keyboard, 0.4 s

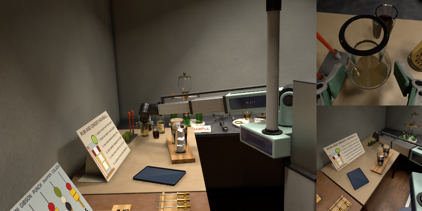R -124 549 2057, -9 64 76, 99 0 12, 78. Base. Camera 614, -1 20 98, 100 6 0

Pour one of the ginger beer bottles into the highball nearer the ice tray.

> f1 x38
